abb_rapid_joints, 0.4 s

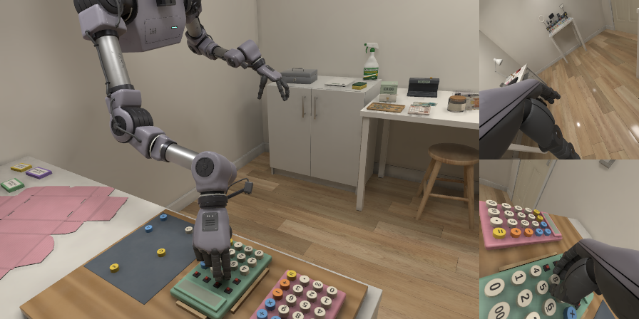R joints 15 17 63 -19 -63 71, 503 -513 59, 0 0 -100, 39 -92 0, 16, tips 15 31 124, 22 63 126, 5 60 124, -12 43 55, -28 40 51. L joints -40 50 136 13 -55 42, 325 366 202, 0 0 -100, -100 0 0, 96, tips 15 12 123, 26 -105 124, 5 -106 125, -16 -106 122, -40 -102 103. Torso joints 692. Base. Camera 800 -1012 588, -39 82 -42, 91 40 -8
T_ROB_R: MoveAbsJ [15.0,17.0,63.4,-18.5,-63.4,71.1], vmax, fine, tool0;
T_ROB_R: g_MoveTo 16.3;
T_ROB_R: Set_thumb [15.0,30.7,123.9];
T_ROB_R: Set_index [21.9,63.5,125.6];
T_ROB_R: Set_middle [5.0,60.4,123.6];
T_ROB_R: Set_ring [-11.8,42.9,55.4];
T_ROB_R: Set_little [-27.8,40.3,51.1];
T_ROB_L: MoveAbsJ [-39.6,50.1,135.6,12.6,-54.9,42.1], vmax, fine, tool0;
T_ROB_L: g_MoveTo 96.0;
T_ROB_L: Set_thumb [15.0,12.0,123.1];
T_ROB_L: Set_index [25.9,-105.4,124.4];
T_ROB_L: Set_middle [5.0,-106.2,125.3];
T_ROB_L: Set_ring [-16.1,-106.3,121.7];
T_ROB_L: Set_little [-39.7,-102.0,103.2];
Set_torso [691.7];
Set_base [0.0,0.0,0.0];

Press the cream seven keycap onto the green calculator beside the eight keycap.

T_ROB_R: MoveAbsJ [8.4,15.1,76.8,-21.1,-75.0,77.2], vmax, fine, tool0;
T_ROB_R: g_MoveTo 27.0;
T_ROB_R: Set_thumb [15.0,25.7,123.9];
T_ROB_R: Set_index [22.8,68.6,125.1];
T_ROB_R: Set_middle [5.0,66.4,124.5];
T_ROB_R: Set_ring [-11.8,39.9,61.6];
T_ROB_R: Set_little [-26.8,37.3,56.1];
T_ROB_L: MoveAbsJ [-39.6,50.2,135.5,12.5,-54.8,42.1], vmax, fine, tool0;
Set_base [-0.1,0.0,0.0];
